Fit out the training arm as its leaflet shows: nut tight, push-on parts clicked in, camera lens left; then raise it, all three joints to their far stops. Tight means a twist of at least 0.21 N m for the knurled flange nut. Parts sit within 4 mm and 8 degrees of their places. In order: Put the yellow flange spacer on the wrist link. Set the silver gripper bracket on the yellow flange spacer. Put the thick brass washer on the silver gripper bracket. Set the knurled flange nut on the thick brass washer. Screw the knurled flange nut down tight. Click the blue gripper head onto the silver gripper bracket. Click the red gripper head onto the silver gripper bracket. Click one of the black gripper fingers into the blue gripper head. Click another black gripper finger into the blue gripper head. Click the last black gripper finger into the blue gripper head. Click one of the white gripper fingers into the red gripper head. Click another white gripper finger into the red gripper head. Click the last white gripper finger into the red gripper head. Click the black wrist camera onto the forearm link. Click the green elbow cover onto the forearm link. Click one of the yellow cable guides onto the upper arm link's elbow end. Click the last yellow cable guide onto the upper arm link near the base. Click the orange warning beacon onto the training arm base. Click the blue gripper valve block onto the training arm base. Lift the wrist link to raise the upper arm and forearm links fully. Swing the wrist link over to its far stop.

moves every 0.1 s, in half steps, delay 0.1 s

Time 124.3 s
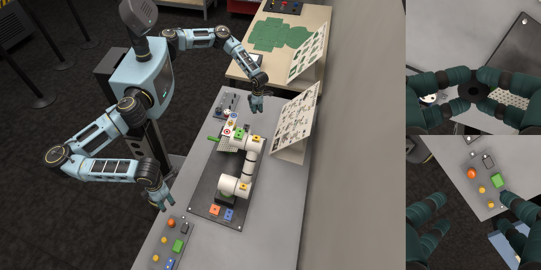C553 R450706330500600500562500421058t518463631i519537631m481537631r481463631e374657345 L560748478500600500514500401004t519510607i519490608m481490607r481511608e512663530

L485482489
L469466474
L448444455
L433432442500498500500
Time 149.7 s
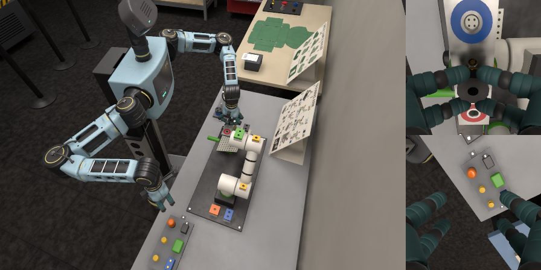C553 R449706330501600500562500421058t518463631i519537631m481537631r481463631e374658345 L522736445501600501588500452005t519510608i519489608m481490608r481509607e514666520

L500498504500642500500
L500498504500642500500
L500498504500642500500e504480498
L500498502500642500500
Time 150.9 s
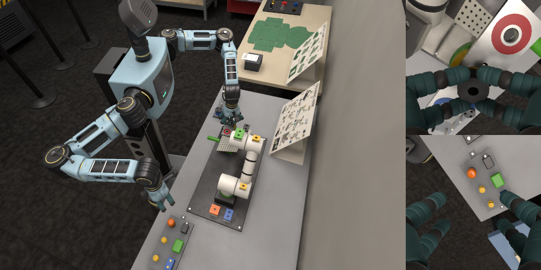C553 R449706330500600500562500421058t518463631i519537631m481537631r481463631e374658345 L522736445500600500401500484005t519510608i519489608m481490608r481510607e515660519

L500498502500642500500e502484494
L500498502500642500500
L500498502500642500500
L500498502500642500500
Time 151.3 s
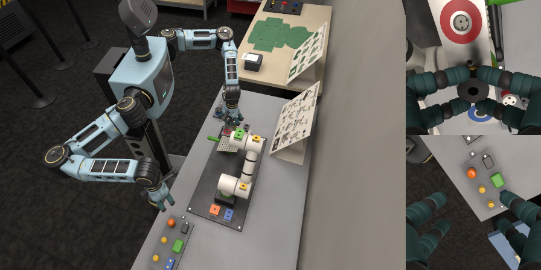C553 R449706330500600500562500421058t518463631i519537631m481537631r481463631e374658345 L522736446500600500421500562005t519510608i519489608m481490608r481509607e516658518

L500498502500618500500
L500498502500574500500
hold
hold
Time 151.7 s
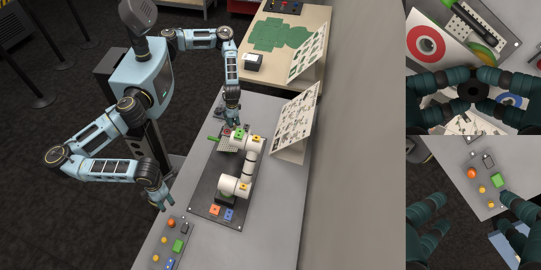C553 R449706330500600500562500421058t518463631i519537631m481537631r481463631e374658345 L522736446499600500471500596005t519510608i519489608m481490608r481509607e516657518

hold
hold
L500498502500496500500t500496498i500506496m500504498r500496498
L500498502500484500500t500499499i500502498m500501499r500499499
L500498502500446500500t500501500i500499500m500499500r500501500
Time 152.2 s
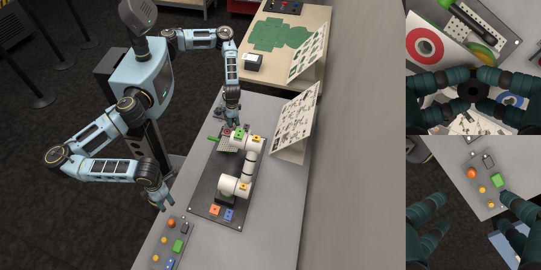C553 R449706330501600500562500421058t518463631i519537631m481537631r481463631e374658345 L522736446499600500473500596005t519510608i519489608m481490608r481509607e516657518

L500498502500406500500t500503500i500497500m500497500r500503500
L500498502498376500500t500505500i500495500m500495500r500505500
L498500502498364500500t500507500i500492500m500492500r500508500
L498500502498360500500t500507500i500492501r500508501e500502502
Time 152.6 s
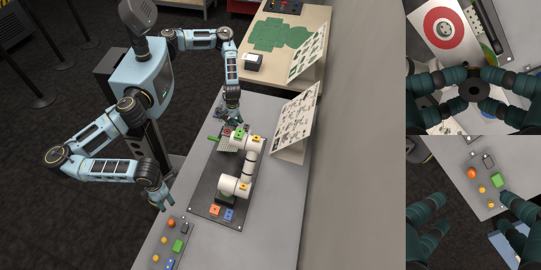C553 R449706330500600500562500421058t518463631i519537631m481537631r481463631e374658345 L523736445500600500428500569013t519515609i519486608m481486608r481513608e516658518

L498500502500360500500i500496501m500496501r500507501
L498498502500358500500t500501500i500499500r500502501
L498498502500358500500t500499500i500501500
L498498504498358500500
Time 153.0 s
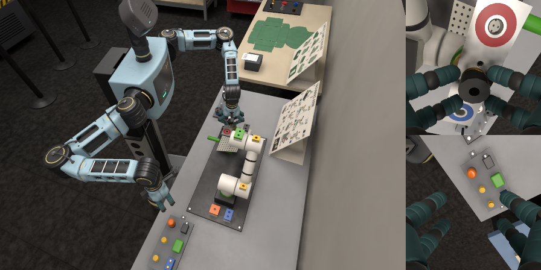C553 R449706330500600500562500421058t518463631i519537631m481537631r481463631e374658345 L523736445500600500400500495024t519520609i519480609m481481609r481520609e516659518

L498500504498360500500t500499500r500499500
L498500504498360500500
L498500502500358500500
L500498502500358500500
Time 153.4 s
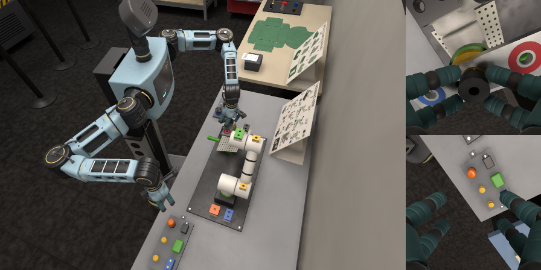C553 R449706330500600500562500421058t518463631i519537631m481537631r481463631e374658345 L523736446500600499436499423022t519519609i519481609m481481609r481519609e515661520

L498500502500358500500
L498500502500360500500
L498500502500360500500
L498500502500360500500e498508500
